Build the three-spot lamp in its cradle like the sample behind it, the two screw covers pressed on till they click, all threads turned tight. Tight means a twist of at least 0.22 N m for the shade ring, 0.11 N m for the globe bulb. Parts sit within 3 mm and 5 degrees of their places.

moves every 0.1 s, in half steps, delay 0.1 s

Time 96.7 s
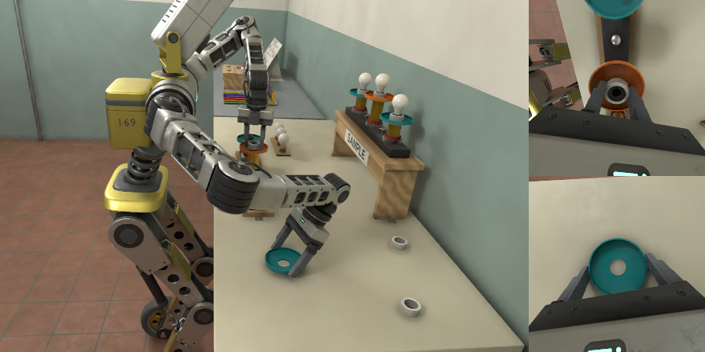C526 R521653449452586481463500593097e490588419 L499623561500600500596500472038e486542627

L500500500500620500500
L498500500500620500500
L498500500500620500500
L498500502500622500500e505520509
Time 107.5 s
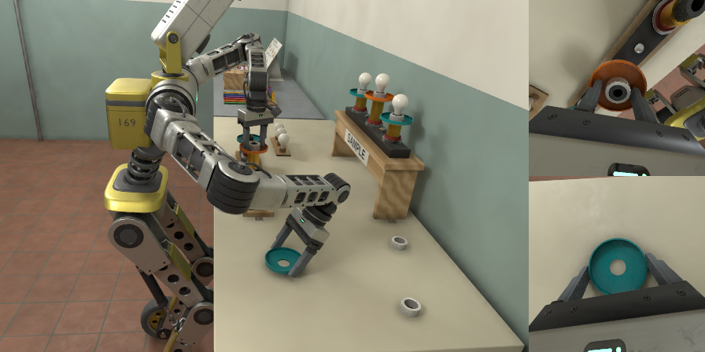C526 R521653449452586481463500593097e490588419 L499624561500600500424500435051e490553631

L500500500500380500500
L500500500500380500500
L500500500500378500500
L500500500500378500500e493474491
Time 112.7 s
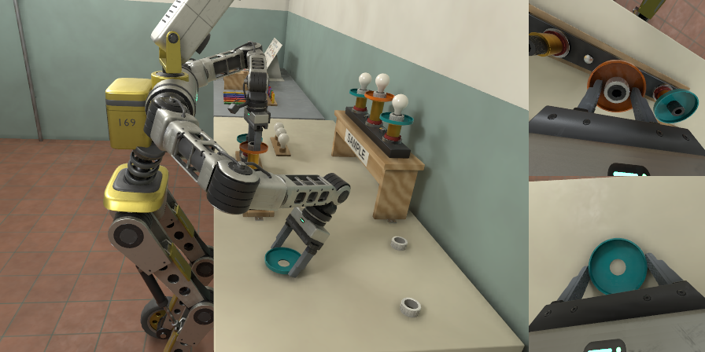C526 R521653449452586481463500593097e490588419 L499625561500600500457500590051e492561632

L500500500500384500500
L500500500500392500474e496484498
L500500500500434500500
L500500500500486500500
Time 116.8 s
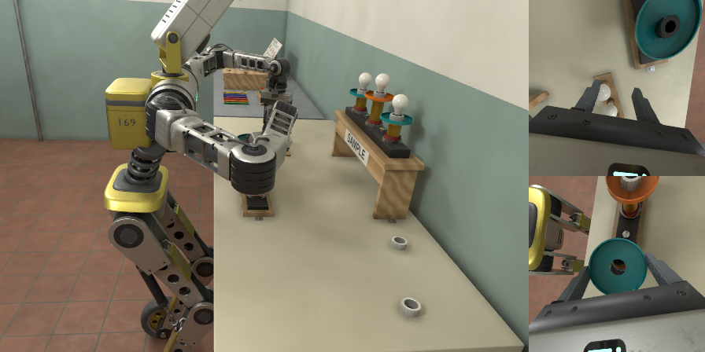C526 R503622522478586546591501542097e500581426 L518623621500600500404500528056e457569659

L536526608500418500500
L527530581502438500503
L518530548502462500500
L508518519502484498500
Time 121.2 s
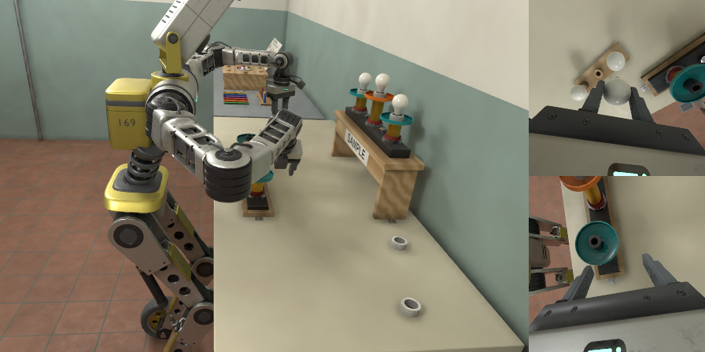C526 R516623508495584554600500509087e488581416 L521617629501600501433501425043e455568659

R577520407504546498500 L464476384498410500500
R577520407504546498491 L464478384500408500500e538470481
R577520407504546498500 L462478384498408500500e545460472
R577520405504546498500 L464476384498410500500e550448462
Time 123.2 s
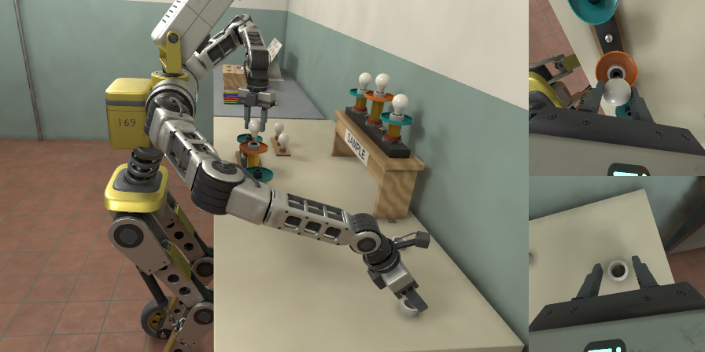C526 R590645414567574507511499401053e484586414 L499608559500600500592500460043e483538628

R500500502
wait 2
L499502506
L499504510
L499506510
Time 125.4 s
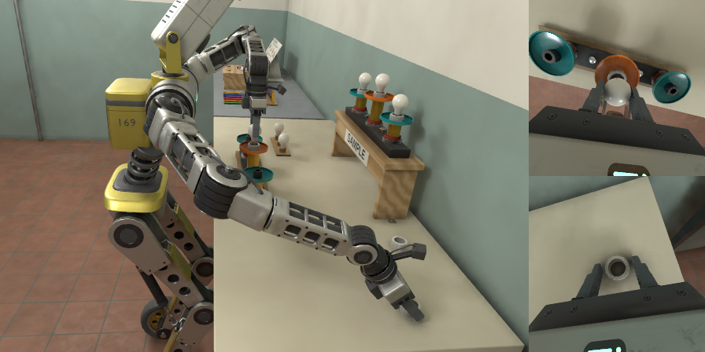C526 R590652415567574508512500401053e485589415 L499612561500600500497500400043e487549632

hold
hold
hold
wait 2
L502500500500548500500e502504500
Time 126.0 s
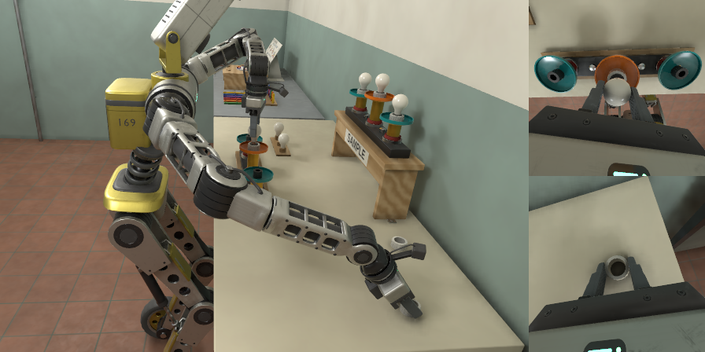C526 R590652415567574508512500401038e485589415 L499612561500600500485500401043e487550632

L502502500500596500500
L502502500500614500500
L502502500500616500500
L502502500500618500500e506518505
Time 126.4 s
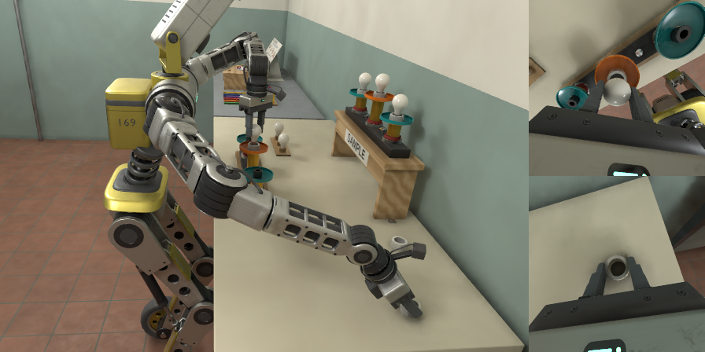C526 R590652415567574508512500401038e485589415 L499612561500600500427500431043e489553632

L502502500500618500500
L502502498500618500500
L502502498500618500500
L500502498500618500500
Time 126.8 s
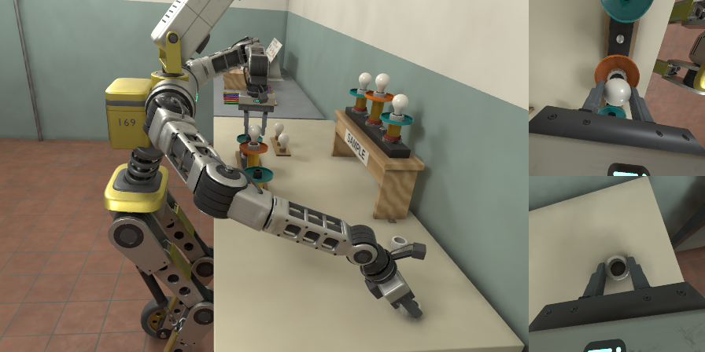C526 R590652415567574508512500401038e485589415 L499612561500600500401500511043e490557633

L500502498500618500500e506518501
L500502498500618500500
L500502498500616500500
L498502498500616502500e506520499
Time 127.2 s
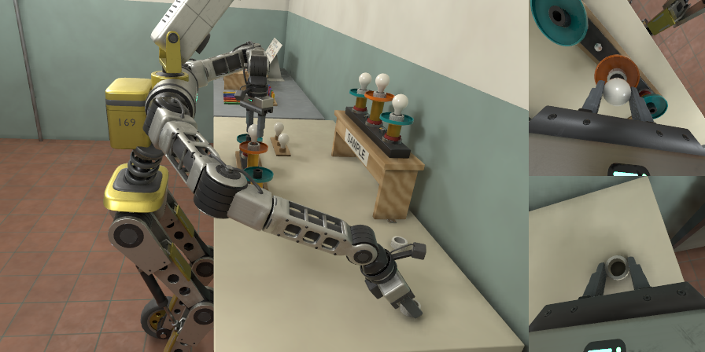C526 R590652415567574508512500401038e485589415 L499612561501600500445500583043e492562632

L498502498500618502500
L498502498500618500500
L498502500500618500500e504516496
L498502500500618500500
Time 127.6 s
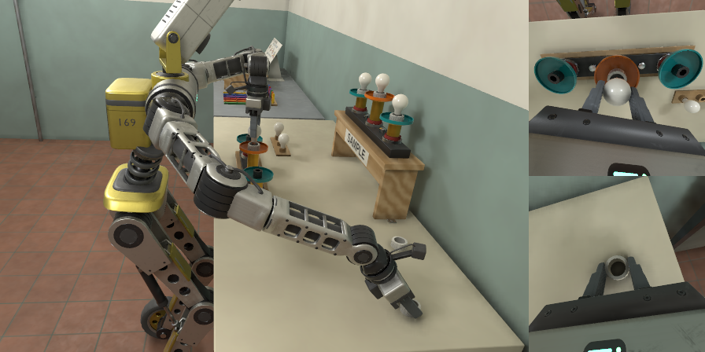C526 R590652415567574508512500401038e485589415 L499612561501600500528500596043e493566632

L498502500502618500500
L498502500502618500500e504512496
L498502500502610500500
L498500500500570500500
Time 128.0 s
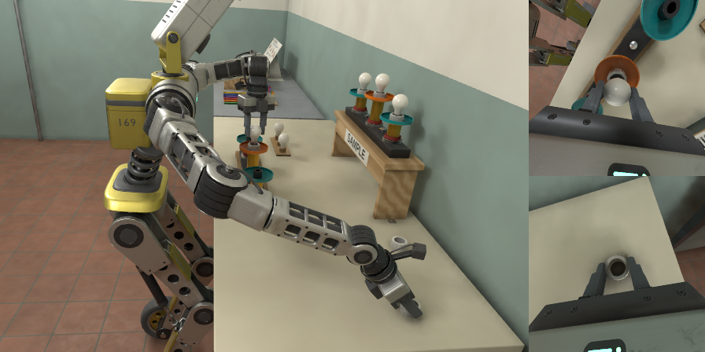C526 R590652415567574508512500401038e485589415 L499613561500600500591500541043e494570632

L498500502500526500500
hold
hold
L500500502500496500513
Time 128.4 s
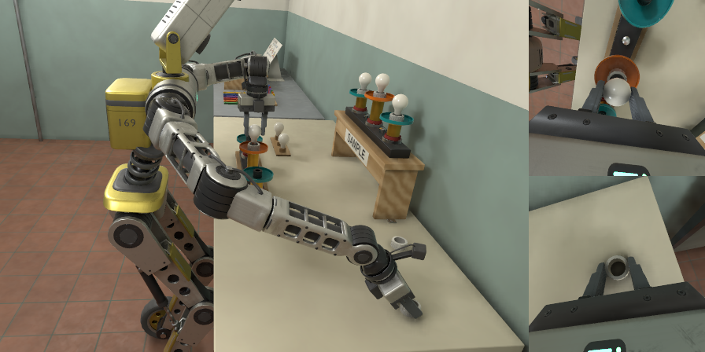C526 R590652415567574508512500401038e485589415 L499613561500600500598500521043e494571632

L500500502500486500500
L500500500500448500500
L500500500500408500500
L500500500500388500500
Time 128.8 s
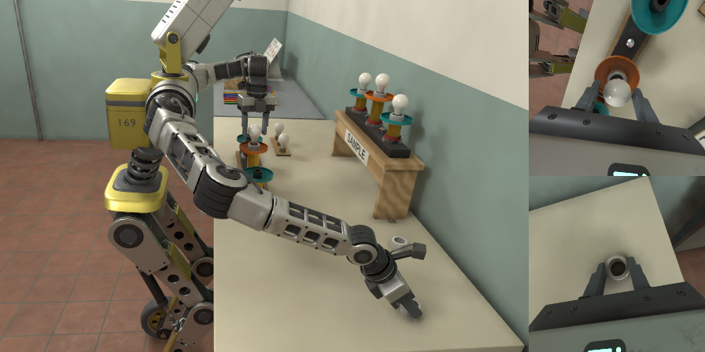C526 R590652415567574508512500401038e485589415 L499613561500600500589500546056e494570632

L500500500500384500500e496478500
L500500500500384500500
L500500500500384500500
L500500500500384500500e496482502
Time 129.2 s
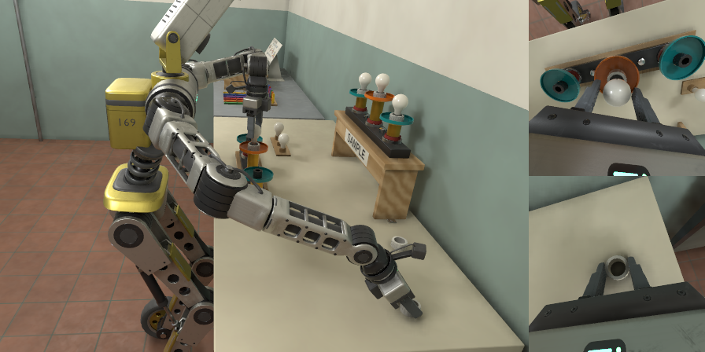C526 R590652415567574508512500401038e485589415 L499613561501600500524500597056e493567632

L500500500500384500500
L500500500498384500500
L500500500498384500500e492480503
L500500500500386500500
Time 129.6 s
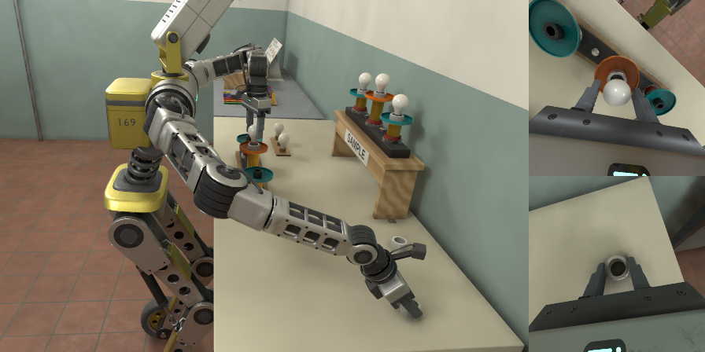C526 R590652415567574508512500401038e485589415 L499613561500600500442500581056e492563633

L500500500500386500500
R500500500 L500500500500384500500
L500500500498384500500e492478499
L500500500500384500500
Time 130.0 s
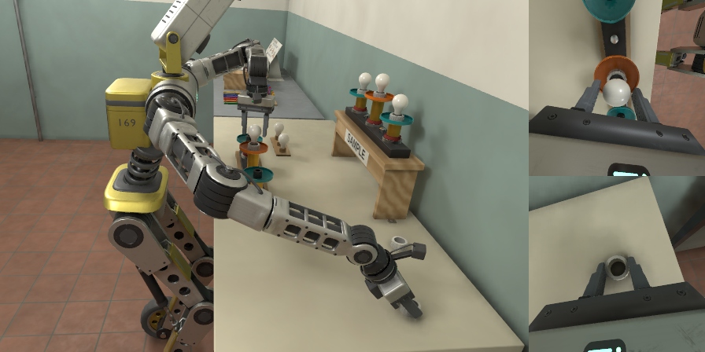C526 R590652415567574508512500401038e485589415 L499613561500600500400500499056e490558633

L500498500500384500500
L500500500500384500500e492476497
L500500500500384500500
L500500500500386500500
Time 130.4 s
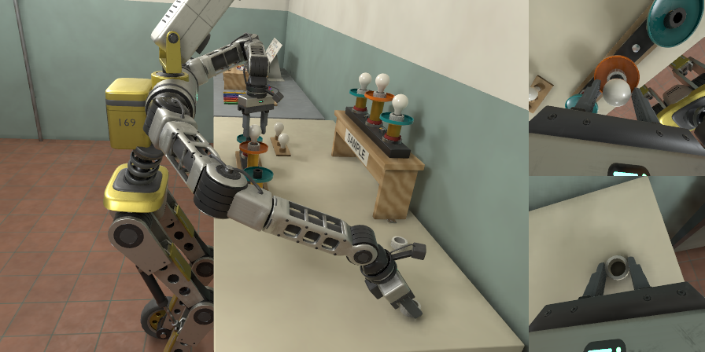C526 R590652415567574508512500401038e485589415 L499613561500600500428500431056e489554632

L500500500500386500500
L500500500500384500500e490474497
L500500500500384498500
L500500500500384500500
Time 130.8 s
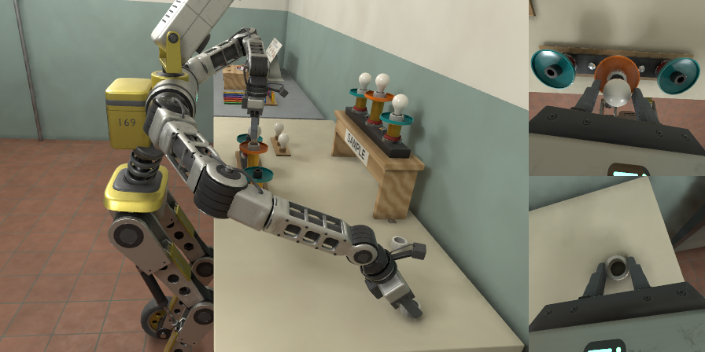C526 R590652415567574508512500401038e485589415 L499613561500600500505500400056e487549632

L500500500500384500500
L500500500500384500500e487470493
L500500500500386500500
L500498500500386500500
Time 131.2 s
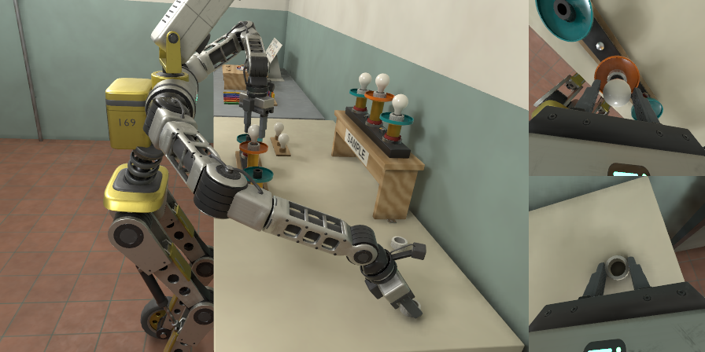C526 R590652415567574508512500401038e485589415 L499613561500600500579500438056e485544630

L500498500500394500480
L500500500500434500500
L500500500500488500500
L500502500500548500500
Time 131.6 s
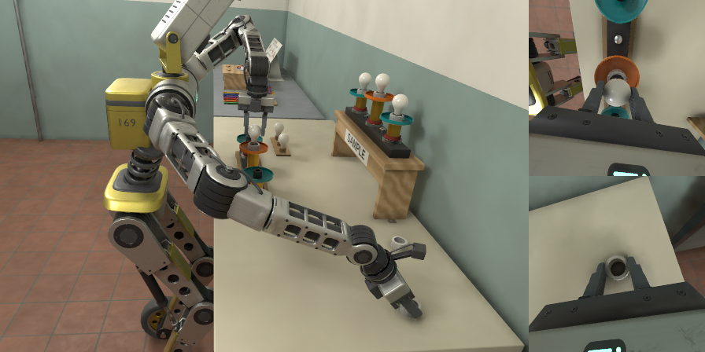C526 R590652415567574508512500401038e485589415 L499613561500600500600500493043e483539629

L500502500500592500500e509518507
L500502500500612500500
L500502500500616500504
L500502500500616500500
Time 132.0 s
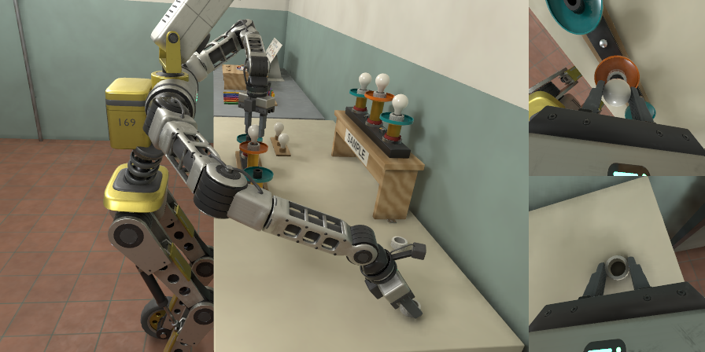C526 R590652415567574508512500401038e485589415 L499613561500600500575500433043e485542630

L500502500500616500500
L500502500500616500500e508522505
L500502500500616500500
L500502500500616500500
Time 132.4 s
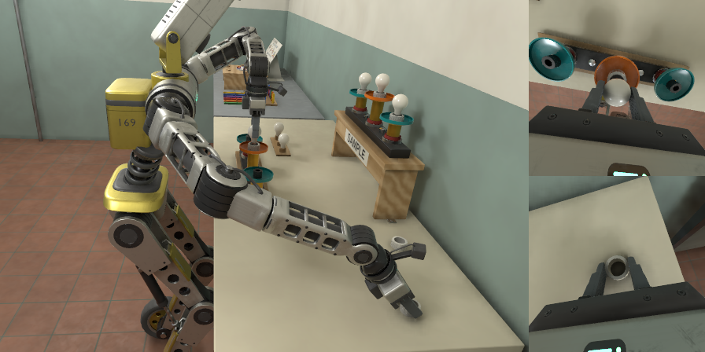C526 R590652415567574508512500401038e485589415 L499613561500600500488500401043e487550632

L500502500500614500500
L500502500500614500500e508520503
L500502500500616500500
L500502500500616500500
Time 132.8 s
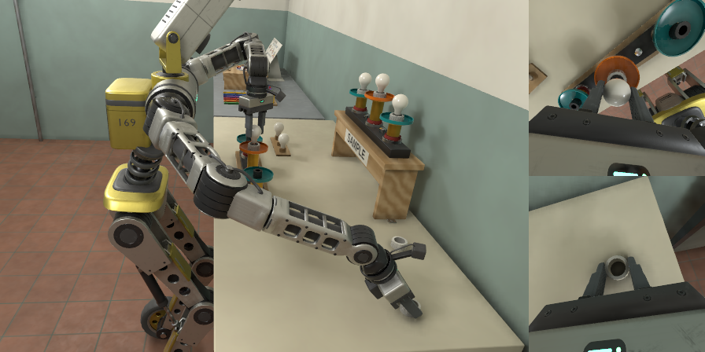C526 R590652415567574508512500401038e485589415 L499613561500600500424500435043e489553632

L500502500500616500500
L500502500500616500500e506520501
L500502500500616500500
L500502500500616500500
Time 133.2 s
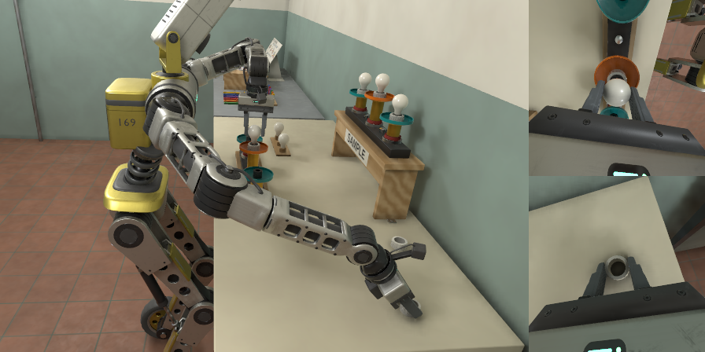C526 R590652415567574508512500401038e485589415 L499613561500600500401500516043e490558633

L500502500500616500500e506518497
L500502500500616500500
L500502500500616500500
L500502500500616500500
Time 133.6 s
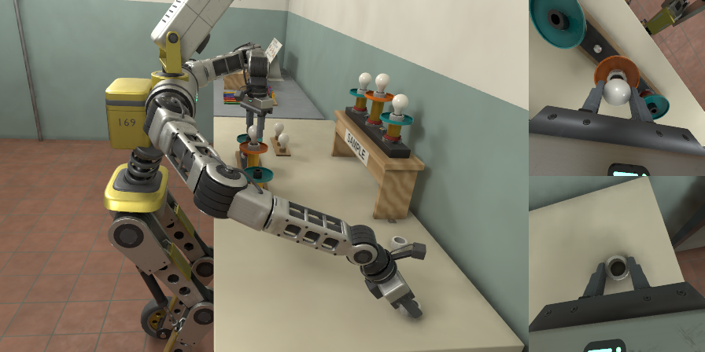C526 R590652415567574508512500401038e485589415 L499613561500600500447500585043e492562633

L500502500500616500500e504514498
L500502500500614500500
L500502500500614500500
L500502500500616500500
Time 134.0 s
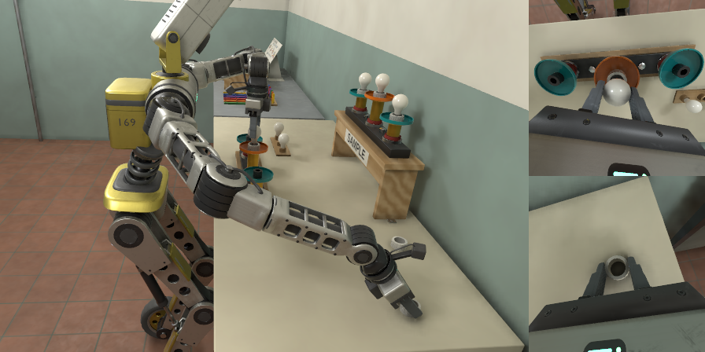C526 R590652415567574508512500401038e485589415 L499613561500600500539500592043e493567632

L500502500500616500500e504516496
L500502500500616500500
L500502500500608500500
L500502500500568500500
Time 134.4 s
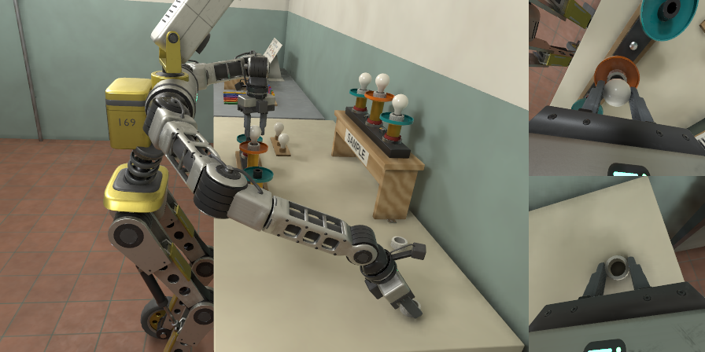C526 R590652415567574508512500401038e485589415 L499613561500600500591500541043e494570632

L500502500500526500500
hold
hold
L500502500500496500513
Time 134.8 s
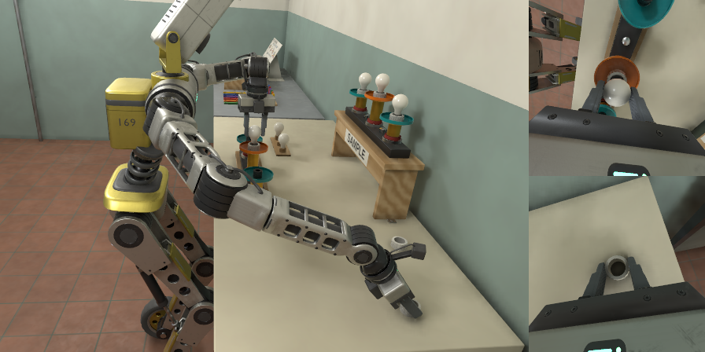C526 R590652415567574508512500401038e485589415 L499613561500600500598500521043e494572632

L500502500500486500500e498490500
L500502500500448500500
L500500500500406500500
L500498500500388500500
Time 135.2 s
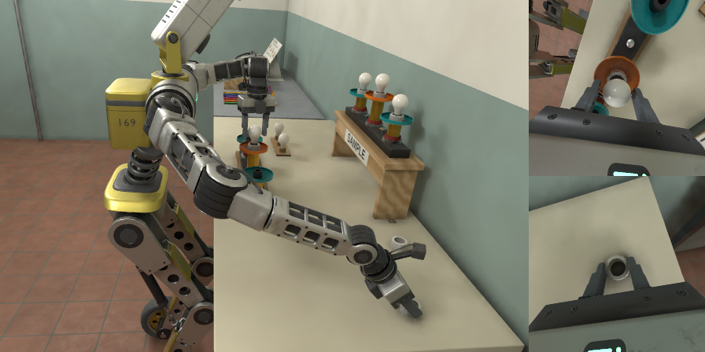C526 R590652415567574508512500401038e485589415 L499614561500600500589500546056e494570632

L500498500500386500500
L500500500500384500500e494476503
L500500500500384500500
L500500500500384500500
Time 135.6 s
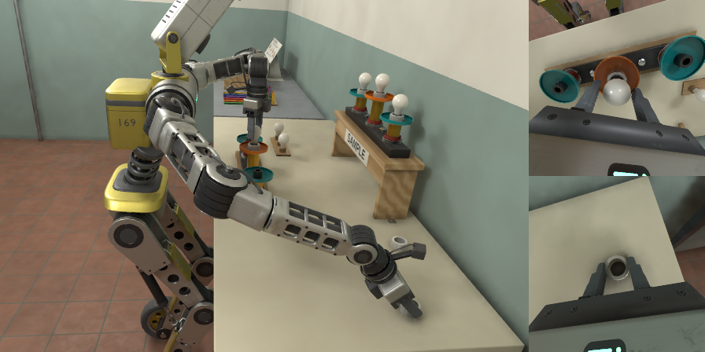C526 R590652415567574508512500401038e485589415 L499613561500600500513500599056e493566632

L500500500500384500500
L500500500500384500500
L500500500500384500500e494480501
L500500500500384498500
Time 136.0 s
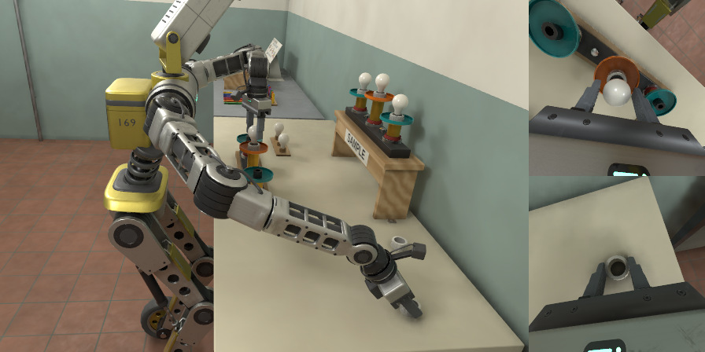C526 R590652415567574508512500401038e485589415 L499613561500600500442500582056e492564633

L500500500500384498500
L500500500498386500500
L500500500498386500500e492478501
L500500500500384500500
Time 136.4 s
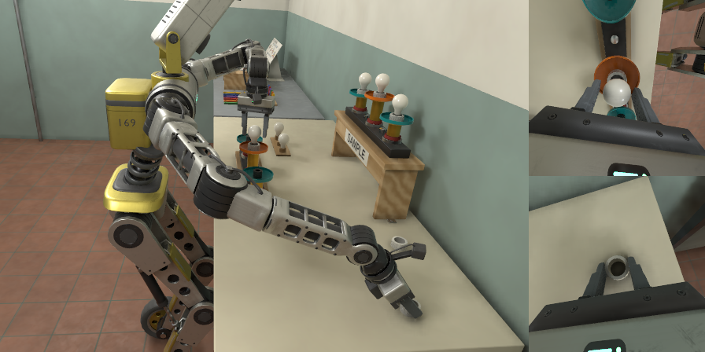C526 R590652415567574508512500401038e485589415 L499613561500600500400500499056e490558633

L500500498500384500500
L500500500500384500500
L500500500500384500500e492476499
L500500500500386500500
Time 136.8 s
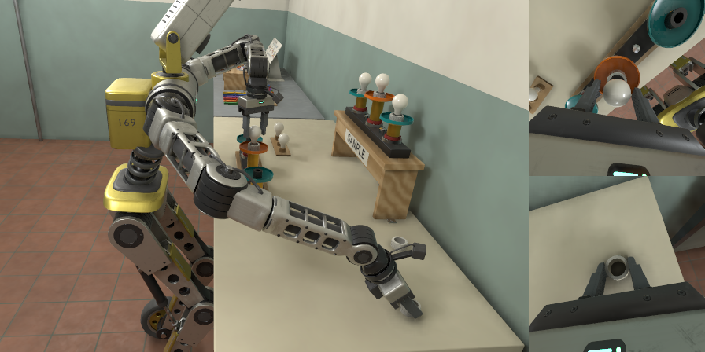C526 R590652415567574508512500401038e485589415 L499613561500600500428500431056e490555632

L500498500500386500500
L500500500500384500500e490474497
L500500500500384500500
L500500500500384500500
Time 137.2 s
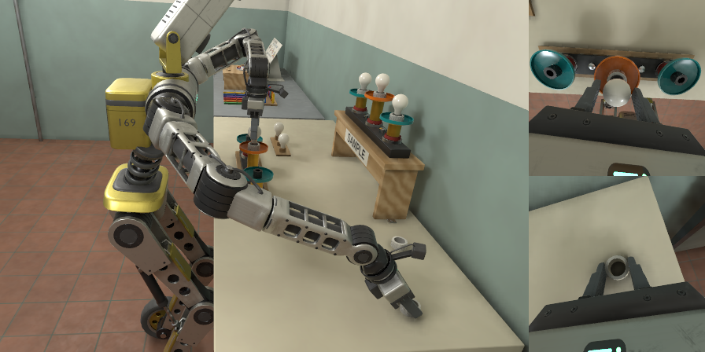C526 R590652415567574508512500401038e485589415 L499613561500600500515500401056e487549631

L500500500500384500500
L500500500500384500500e489472493
L500500500500386500500
L500500500500386500500
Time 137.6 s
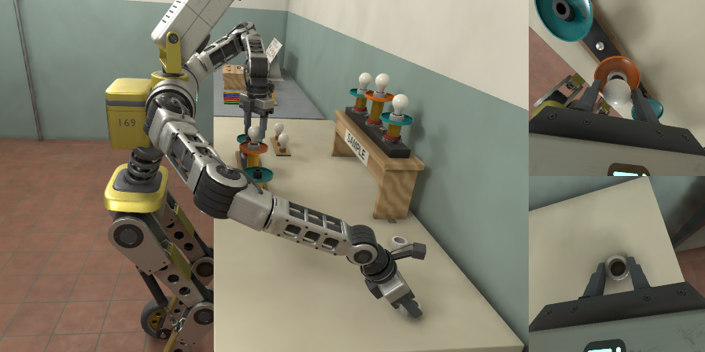C526 R590652415567574508512500401038e485589415 L499613561500600500579500438056e486545631

L500500500500392500481
L500500500500434500500
L500500500500488500500
L500500500500548500500
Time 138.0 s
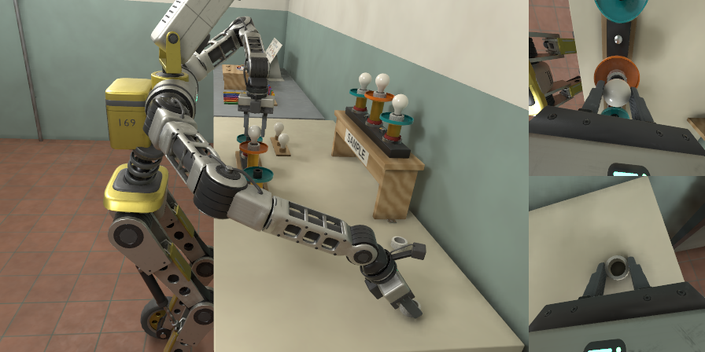C526 R590652415567574508512500401038e485589415 L499613561500600500600500493043e484540629

L500500500500592500500e507518507
L500500500500612500500
L500500500500616500500
L500500500500616500500
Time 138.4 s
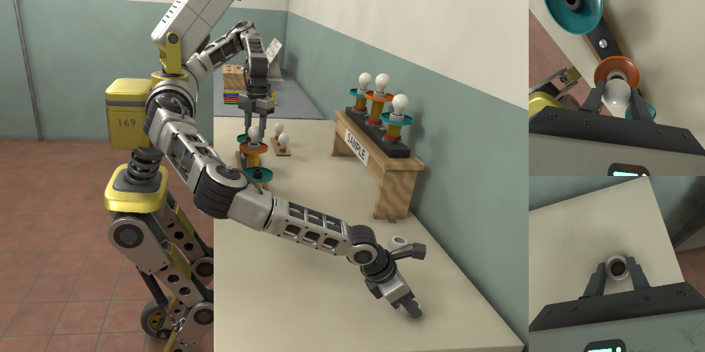C526 R590652415567574508512500401038e485589415 L499613561500600500575500433043e485544630

L500500500500616500500
L500500500500616500500e508520505
L500500500500616500500
L500500500500616500500
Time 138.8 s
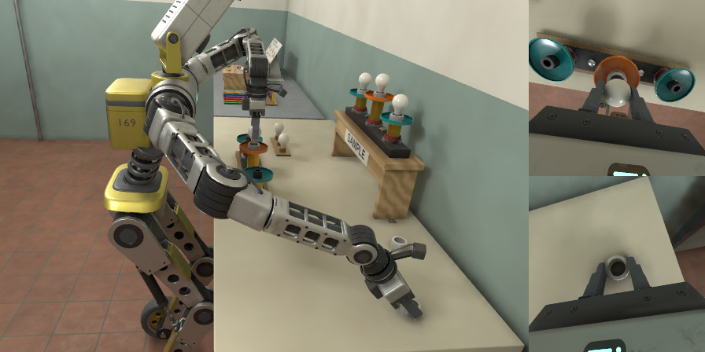C526 R590652415567574508512500401038e485589415 L499614561500600500498500400043e487549632

L500500500500614500500
L500500500500614500500e506516503
L500500500500616500500
L500500500500616500500
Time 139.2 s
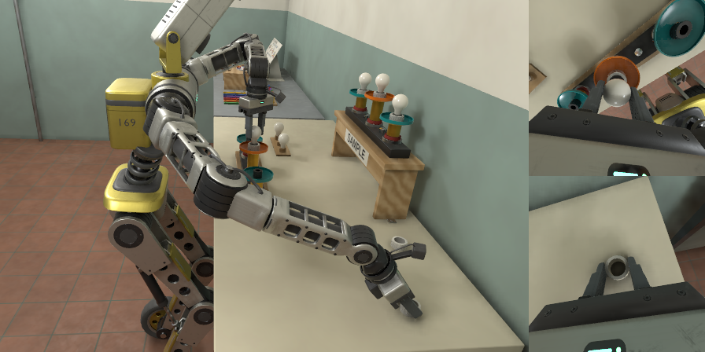C526 R590652415567574508512500401038e485589415 L499614561500600500424500435043e489554632

L500500500500616500500
L500500500500616500500
L500500500500616500500e504514502
L500500500500616500500
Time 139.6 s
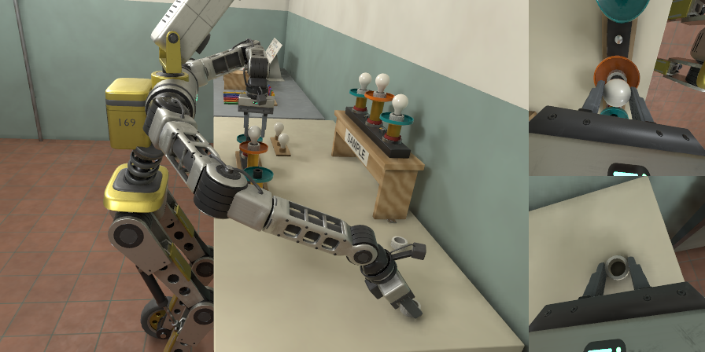C526 R590652415567574508512500401038e485589415 L499614561500600500403500526043e491560633

L500500500500616498500
L500500500500616500500
L500500500500616500500
L500500500500614500500e504516500
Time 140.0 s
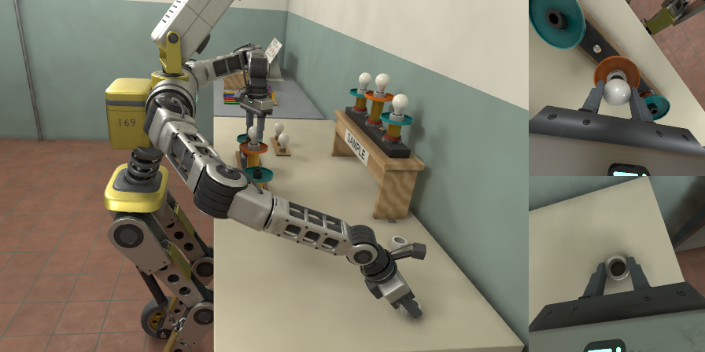C526 R590652415567574508512500401038e485589415 L499614561500600500447500585043e492563633

L500500500500614500500
L500500500500616500500
L500500500500616500500e502510500
L500500500500616500500
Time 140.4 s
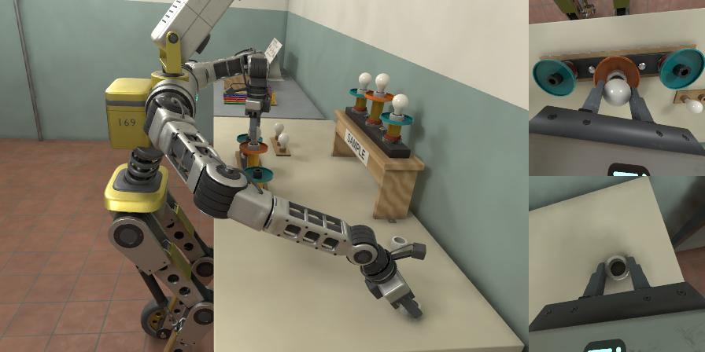C526 R590652415567574508512500401038e485589415 L499614561500600500529500596043e493567632

L500500500500616500500
L500500500500616500500
L500500500500608500500
L500500500500568500500
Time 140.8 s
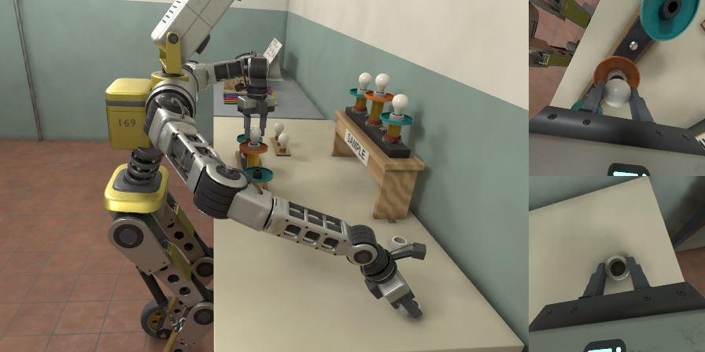C526 R590652415567574508512500401038e485589415 L499614561500600500595500532043e494572632

L500500500500526500500
hold
hold
L500500500500496500513
